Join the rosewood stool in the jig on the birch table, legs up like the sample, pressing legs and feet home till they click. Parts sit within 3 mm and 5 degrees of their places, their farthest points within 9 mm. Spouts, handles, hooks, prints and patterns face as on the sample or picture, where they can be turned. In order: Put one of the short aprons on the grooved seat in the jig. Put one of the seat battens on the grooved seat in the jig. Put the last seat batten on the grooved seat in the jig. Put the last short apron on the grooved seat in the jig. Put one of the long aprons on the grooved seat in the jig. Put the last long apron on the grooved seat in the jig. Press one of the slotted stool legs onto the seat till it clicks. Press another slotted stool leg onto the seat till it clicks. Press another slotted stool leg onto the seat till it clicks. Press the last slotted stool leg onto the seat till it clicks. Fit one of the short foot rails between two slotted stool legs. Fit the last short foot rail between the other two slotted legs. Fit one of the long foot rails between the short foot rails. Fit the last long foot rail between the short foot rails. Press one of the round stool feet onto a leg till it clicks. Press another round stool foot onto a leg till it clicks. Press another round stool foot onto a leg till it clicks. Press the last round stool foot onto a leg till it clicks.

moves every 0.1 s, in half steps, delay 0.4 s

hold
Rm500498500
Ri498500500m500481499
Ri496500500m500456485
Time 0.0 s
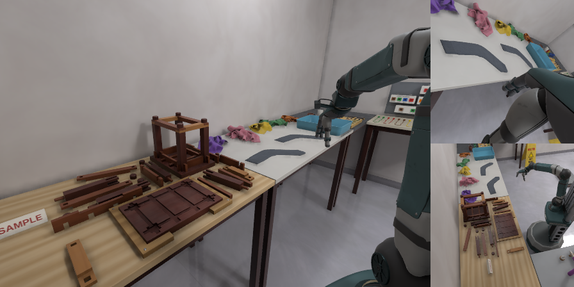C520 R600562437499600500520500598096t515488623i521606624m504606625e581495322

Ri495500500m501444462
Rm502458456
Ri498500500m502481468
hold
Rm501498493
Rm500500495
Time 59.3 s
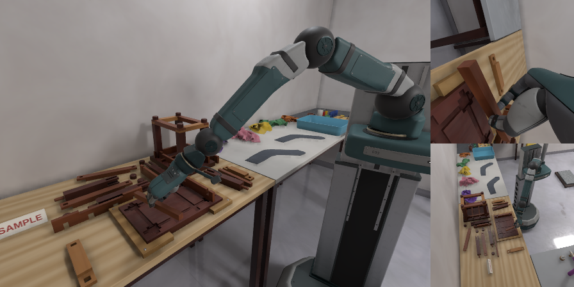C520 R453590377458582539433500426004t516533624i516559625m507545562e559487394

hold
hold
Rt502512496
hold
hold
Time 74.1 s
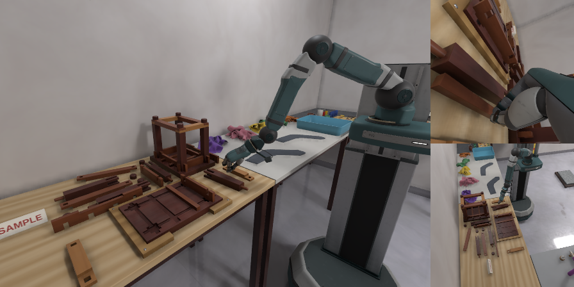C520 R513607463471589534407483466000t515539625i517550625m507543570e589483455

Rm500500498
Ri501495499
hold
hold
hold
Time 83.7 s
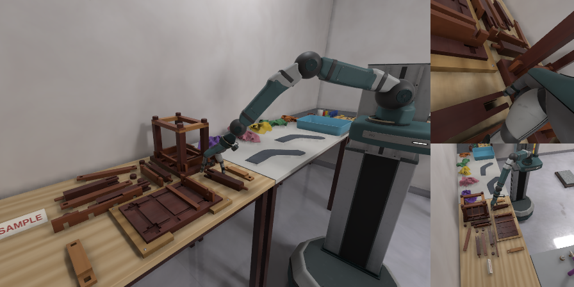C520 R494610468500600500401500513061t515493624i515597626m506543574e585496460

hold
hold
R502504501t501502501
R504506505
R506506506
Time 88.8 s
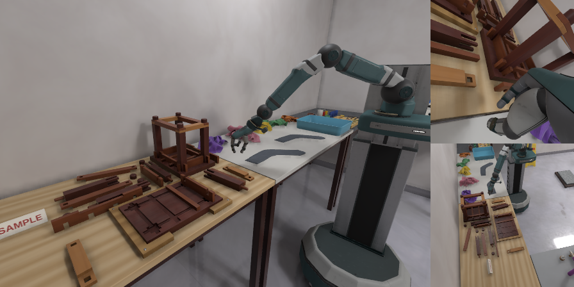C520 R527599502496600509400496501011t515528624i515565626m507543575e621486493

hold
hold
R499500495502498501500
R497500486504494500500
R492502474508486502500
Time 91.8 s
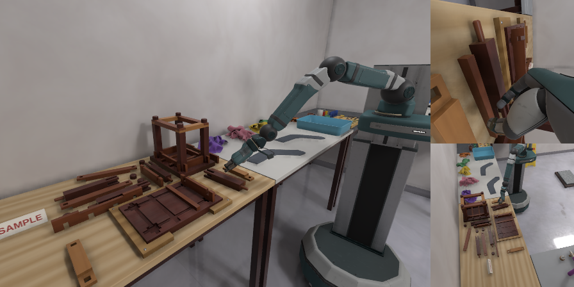C520 R513606464453577543432500426011t515528624i515565626m507543575e616499473

R499514497500500500500t500501500i500501500m499500500
hold
Ri499504501m500500501
R504502505i499503501
R510502511i499503501
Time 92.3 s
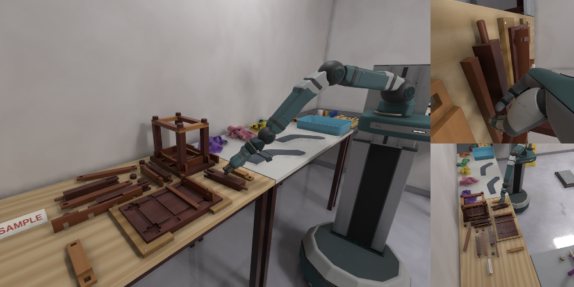C520 R512609462454578542433501426001t515534624i516557625m507543574e615503472

R512502514500502500500
R511502516
hold
R504500505i500499499
R502496504i500498499
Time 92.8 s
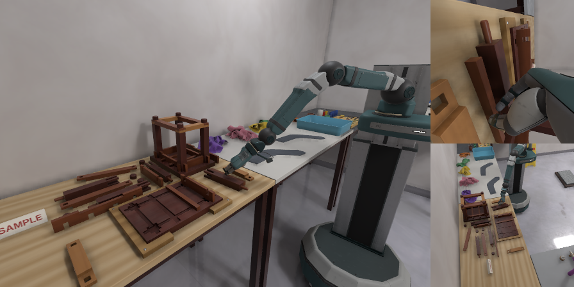C520 R513610463453578542433500426002t515534624i516560626m506543575e615503472

R501492503i500497499
R499492502
Ri500499500
hold
hold
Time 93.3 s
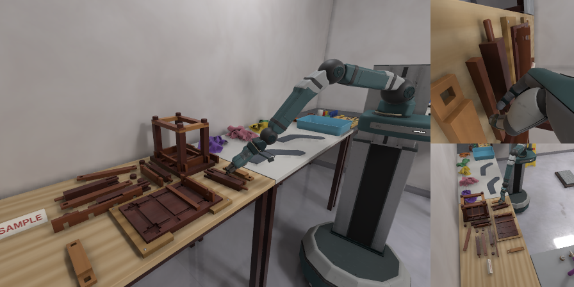C520 R514610464454578543432500427003t515534624i515562626m506543575e615501473

Rt500494500i500506500
hold
hold
hold
R498500499
R496500495
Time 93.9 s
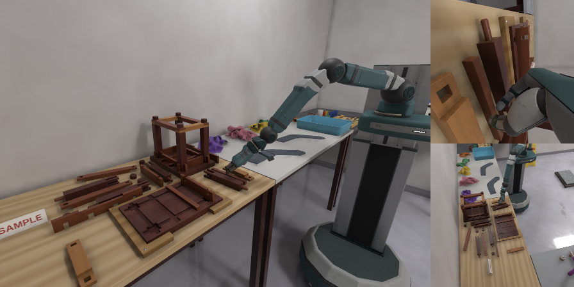C520 R514609465454578543432500427006t515532624i516562625m506543575e615501473

R494506494502498501500
R492516493
R493520496501498503500
R497518498
R500510500
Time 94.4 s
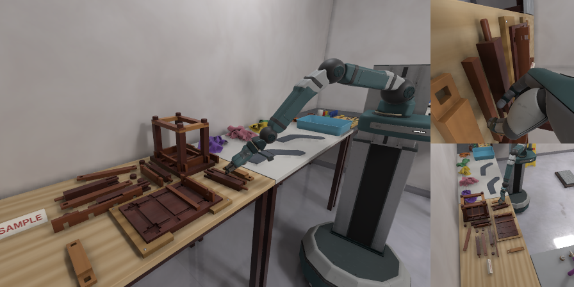C520 R514609464454578543432500426011t515528624i516566625m506543575e615501473

R501506498i499501500
hold
hold
Rt500504500i500495500
hold
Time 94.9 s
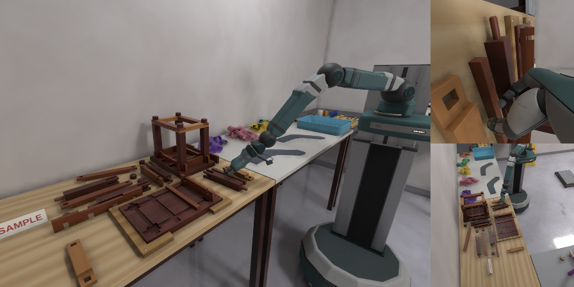C520 R513612463452577543433500426011t515528624i516565625m506543575e614505472

Ri501495500
Rt500503500i501496500
Rt500501500
Rt500506499i501493498m500500498
Rt501511497i502489496m500500497
Rt501512496i502489496m500500497
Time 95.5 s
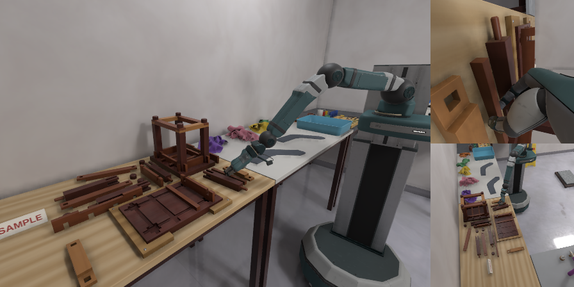C520 R513613463452577543433500426006t515532624i515561625m506543574e614505472

Rt501514496i502488496m500500497
Ri501488496m500500497
Rt501513496m500500497
Rm500500497
hold
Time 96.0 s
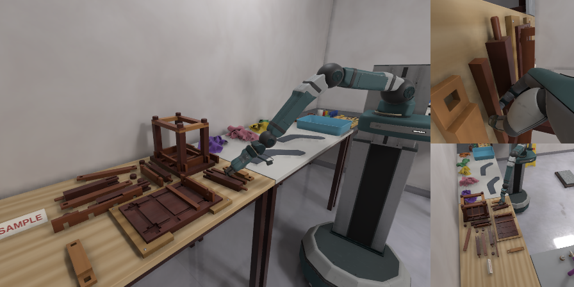C520 R513613463452577543433500426003t516533624i517559625m506543572e614505472

R499494502m500500497
R499486502
R501468505m500500497
R502450515500502500500
R505436534500504500500
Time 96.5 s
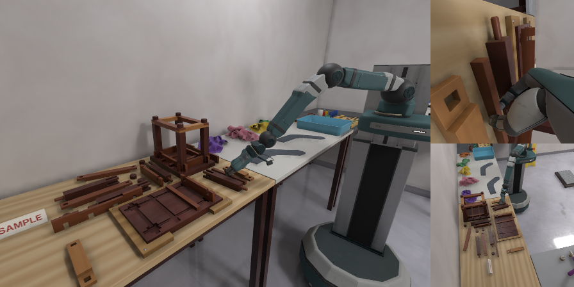C520 R513613463452577543433500426003t515533624i516559625m507544568e614505472

R508432552500508500500m500501498
R511436560500510500500
R509444559501510498500
R507458551501508498500
R504472535
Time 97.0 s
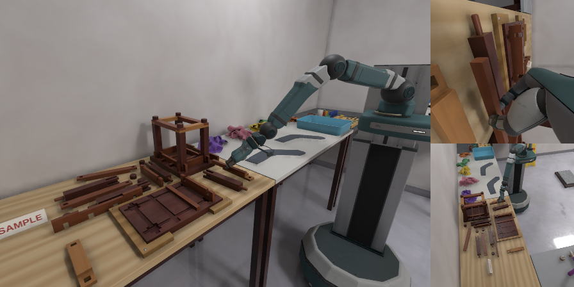C520 R514602468453576544431500427003t515533624i516559625m507544564e616497474

R504486521
R499494509500502500500
hold
hold
hold
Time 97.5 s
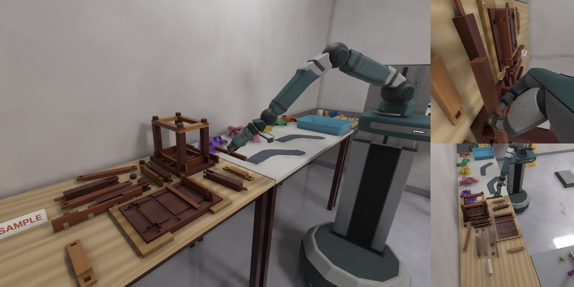C520 R516591480456577547427500432003t515533624i516559625m507545563e620486480

B502500500
B509500501
B519500502
B530500503
B539500504
R500500500 B548500505
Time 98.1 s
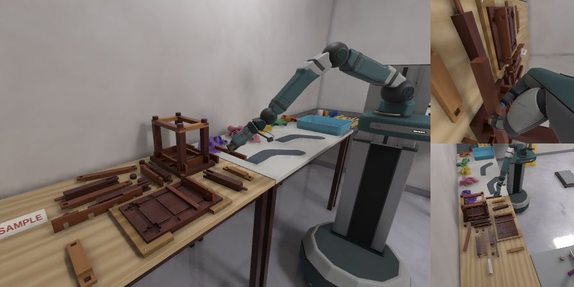C520 R516590480457577547427500432003t515533624i516559625m507545563e620485480

B555500506
B561501507
B566501508
B570501506
B572500505
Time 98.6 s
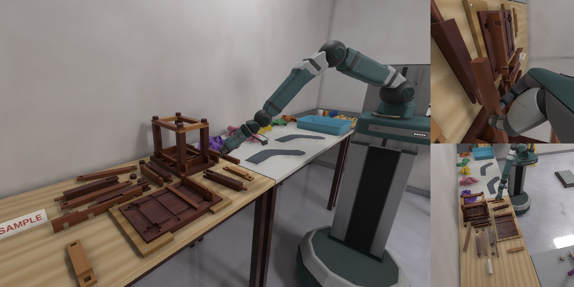C520 R505590467456577547427500431003t515533624i516559625m507545563e609485467

B572500506
B571501507
B569501508
B565500506
B559500504
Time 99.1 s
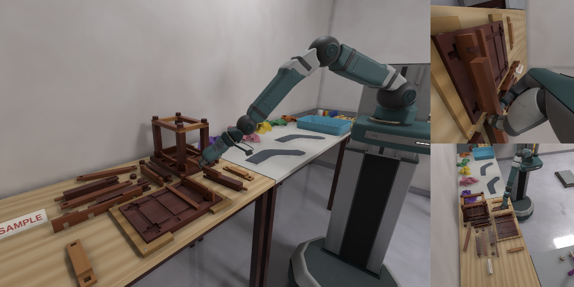C520 R483590436455577546429500430003t515533624i516559625m507545563e587485439

B551500505
B543500505
B534500504
B525500503
B515500502
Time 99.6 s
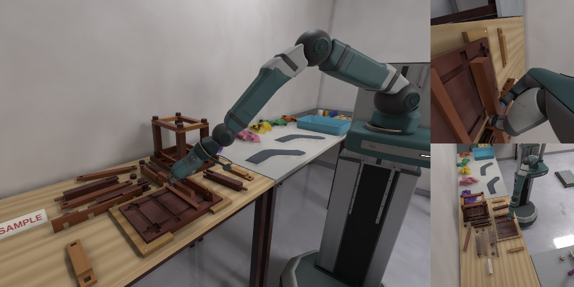C520 R461590405454577545430500428003t515533624i516559625m507545563e565485411

hold
hold
hold
hold
hold
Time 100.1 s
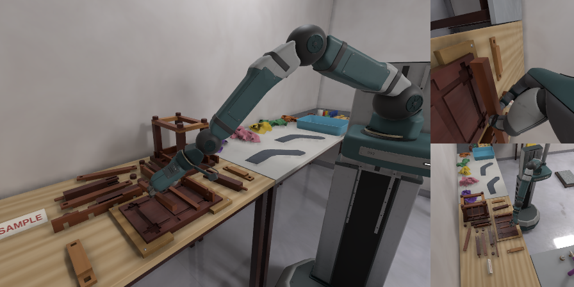C520 R451590390454577544431500427003t515533624i516559625m507545563e555485397

hold
hold
R501506505
R502516513500502500500
R503530525500504500500
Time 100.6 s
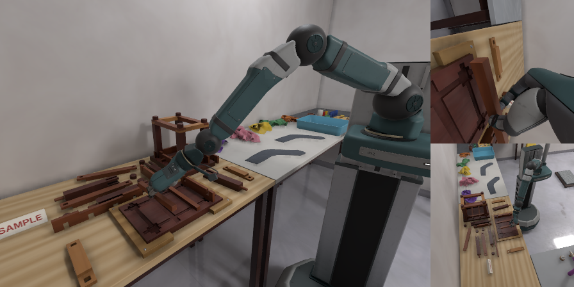C520 R451590390453577544432500427003t515533624i516559625m507545563e555485397

R504542535500506500500
R505552538501506498500
R504552535501506498500
R504542524
R503526511500502500500
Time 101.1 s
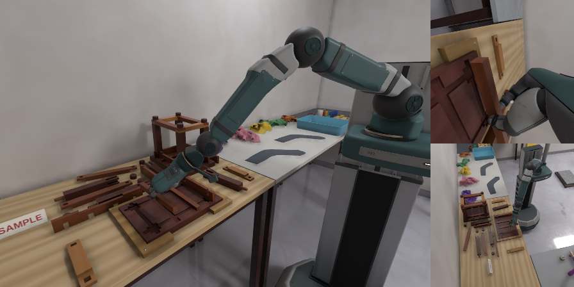C520 R451593393454577545430500428003t515533624i516559625m507545563e554487398

R501512503
hold
Rt502512496
hold
R500500500
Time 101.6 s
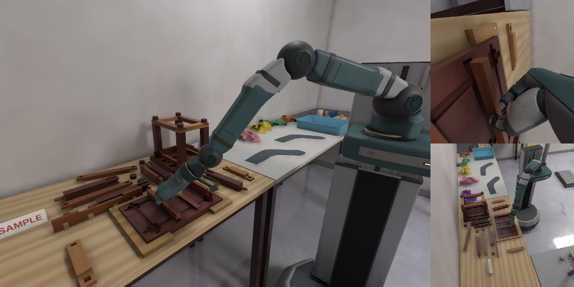C520 R452605400457577547428501431003t515533624i516559625m507545563e551494401

R501504498
R501508498
R499510497
R499510497
R502506501
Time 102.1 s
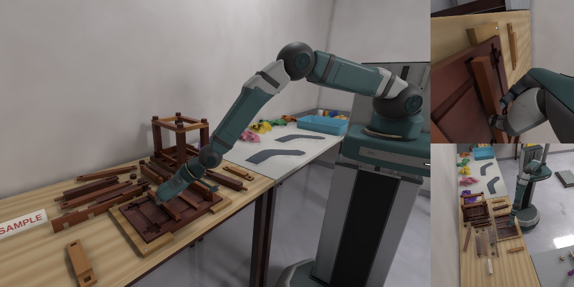C520 R452605400457577547428501431003t516533624i516559625m507545563e551495401

R503504502
R502504504
R498504503
R497502501
hold
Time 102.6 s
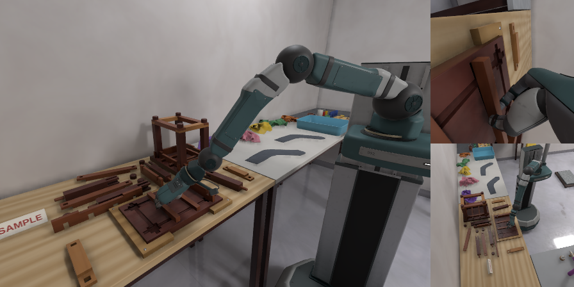C520 R452607400456577546428501431003t516533624i516559625m507545563e550496401

hold
hold
R503500499
hold
hold
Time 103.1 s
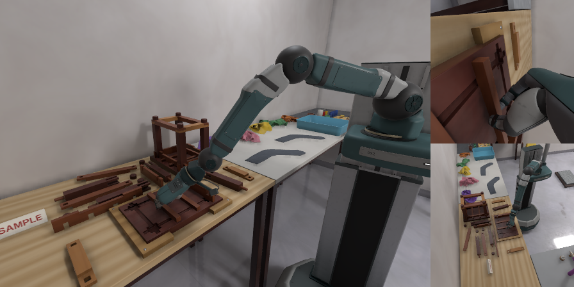C520 R452608400456577547428501431003t516533624i516559625m507545563e550497401

R500500500t502509497i502491497
Rt500503499i500497499
Rt500499500i500501500
Rt500497500i500503500
Rt500495500i500505500
hold
Rt500498500
Ri499502500
Ri499502500
R500492500
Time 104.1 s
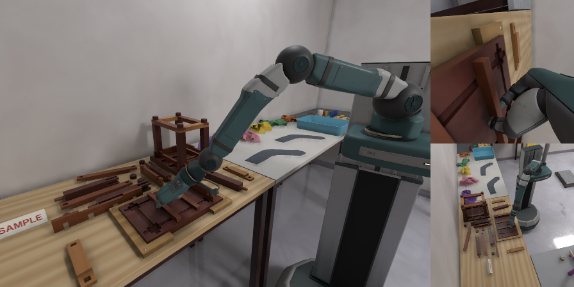C520 R452608400456577546428501431009t515529624i516563625m507545563e550497401

R503480499i500501500m500500502
R515472495m500499507
R527472490500498500500t500499500m500499505
R542482485m500498505
R547496484500498500500m500498504
R538506488500498500500
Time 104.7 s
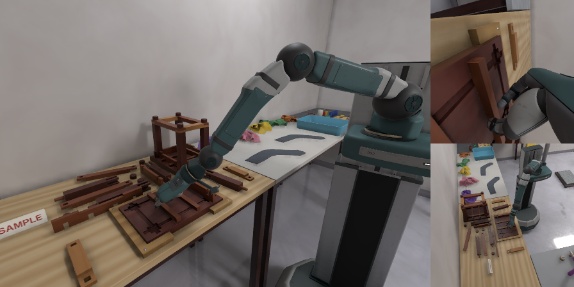C520 R453605400456577546428501431012t515528624i515566625m507545564e551495401

R521510492m500500502
R509512496m500501502
R505510499
R504508500
R504508500501500498500m499501501
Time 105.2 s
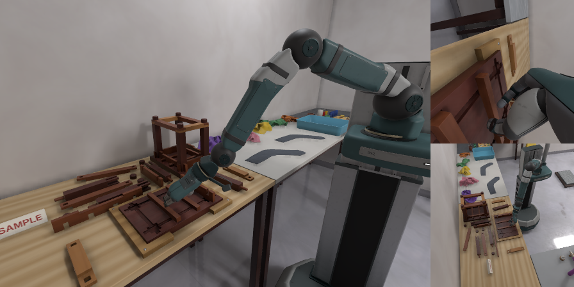C520 R462603396455577545429501429012t515527624i515567625m507542571e554487399

R502508501m499501501
hold
Ri501499500m500501501
hold
hold
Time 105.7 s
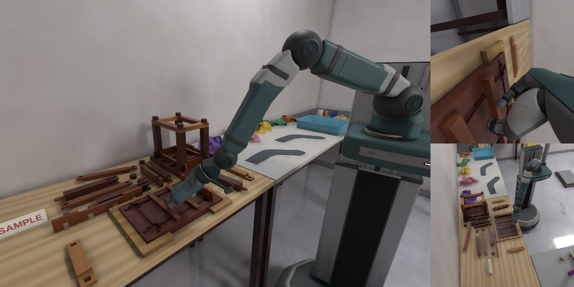C520 R463605396455577545429501429013t515527624i515567625m506543573e554488399

R497490505t500498500i501500500
R491476511502500497500
R472464530508498491500i500501500
R456460546514496485500i499501500
R456468546513496487500
R469480535510498492500
R486490520505498496500
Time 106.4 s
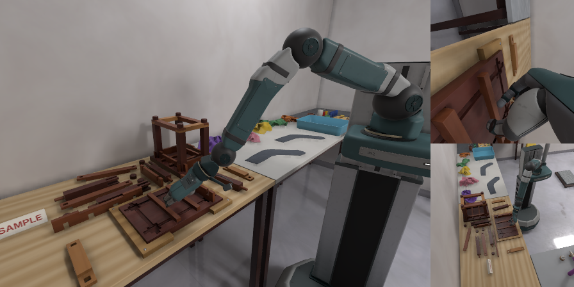C520 R462602398457577546430503429015t515526624i516567625m506544574e554487400

hold
hold
hold
R500500500 B504500496
B515500483
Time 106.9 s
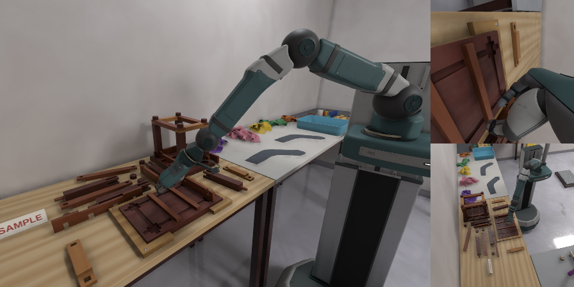C520 R455596406462577552432515428015t515526624i515568625m506544574e554487403

B531499464
R496504500 B546498448
B555497439
R499502502 B557497438
B552497442
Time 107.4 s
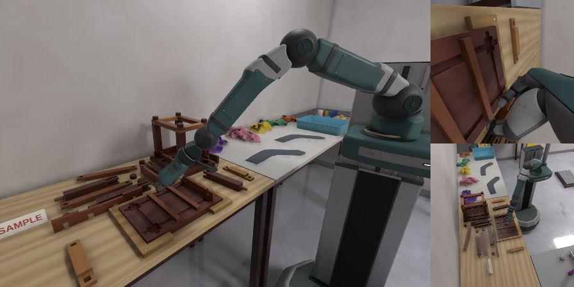C520 R452595410463577553430514430015t515526624i515568625m506544574e552487403

B541498454
B526499470
R503496499
R504496498
hold
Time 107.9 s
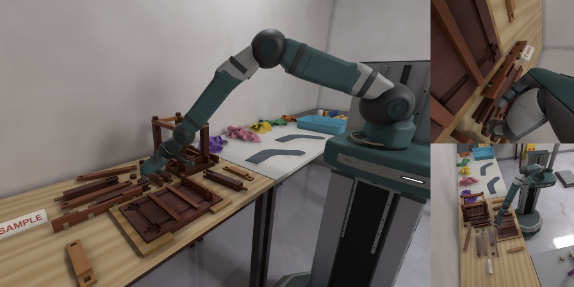C520 R435596430476576560417515447015t515526624i515568625m506544574e533487403

hold
hold
hold
hold
hold
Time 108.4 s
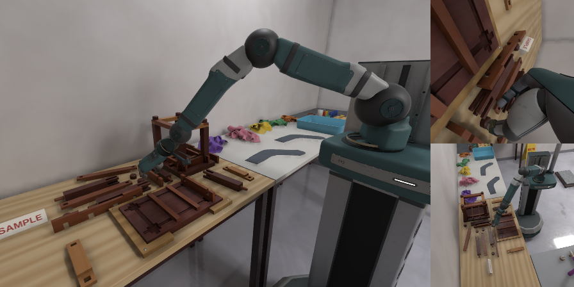C520 R434596433477577560415515449015t515526624i515568625m506544574e528487404

R497500510501500498500
R493500519502500497500
R486500538503498490500
R479500558508496484500
R471502576509494477500
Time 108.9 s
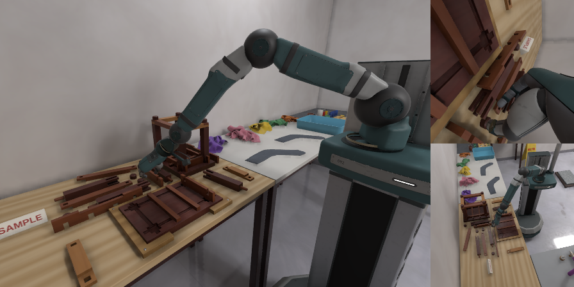C520 R433596434477577560415515449015t515526624i515568625m506544574e528487404

R469506586508492475500
R470514580508492479500
R477520565505494484500
R488522539
R494520517
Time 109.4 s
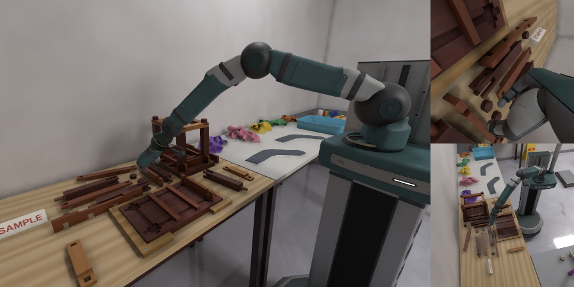C520 R429596447486576563420528448015t515525624i515568625m506544574e527494408

R498512503
R500504500
hold
hold
R500506500
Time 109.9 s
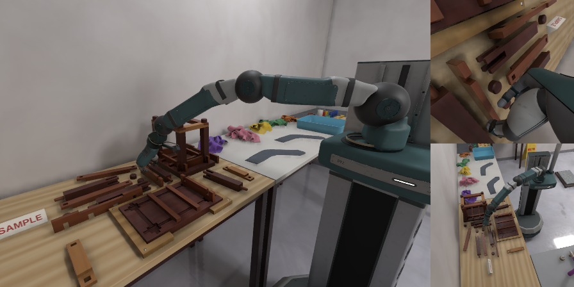C520 R425601459491575565425538446015t515525624i515568625m506544574e524512414

R500514500
R500526500500500500500
R500532500
R500530500
R500520500
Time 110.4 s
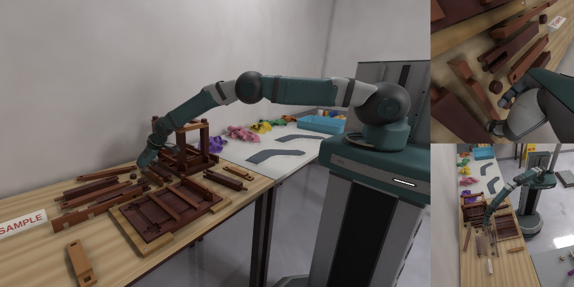C520 R425602459491575565425538446015t515525624i515568625m506544574e524513414

R500508500
R500504500
hold
Rt500505500i500494500
Rt500511500i501489500
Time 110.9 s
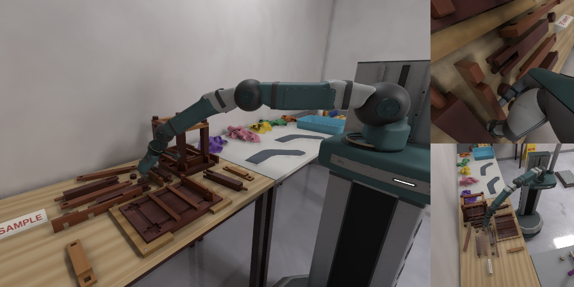C520 R425609459491575565425538446015t515525624i515568625m506544574e524518414

Rt500508500i501492500
Rt500504500i500496499
Rt501506498i501493497m500500497
Rt501510496i502488495
Ri502490496m500500497
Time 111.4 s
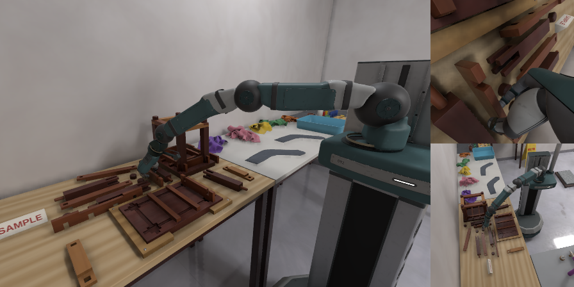C520 R425609459491575565425538446006t515532624i516561626m506544574e524519414

Rt501510497i502490497m500500497
Rm500500497
Ri501490497m500500497
Rm500500497
R500496500
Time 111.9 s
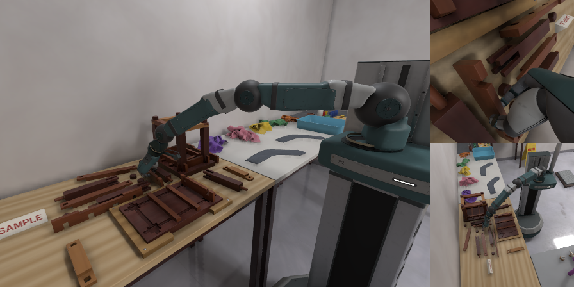C520 R425609459491575565425538446001t515535623i516558624m506544571e524519414

R500480500m500500497
R500462500
R500450500i502489496m500500497
R501452498
R500470500
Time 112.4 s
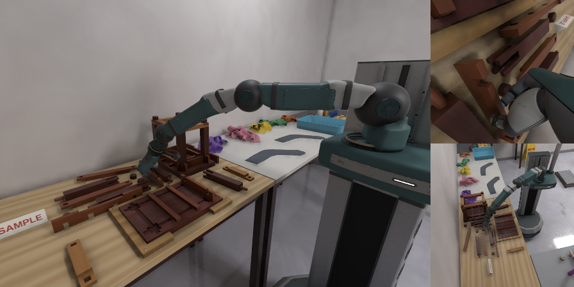C520 R425609459491575565425538446001t515535623i516558625m506544567e524519414

R500488500
hold
hold
R510490499499502502500
R520480498498506503500
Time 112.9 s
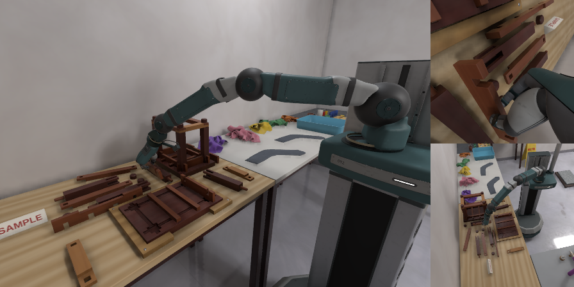C520 R425599459491575565425537446001t515535623i516558625m506544564e525510414

R524474498498506503500
R523476497498506503500
R514484499
hold
hold
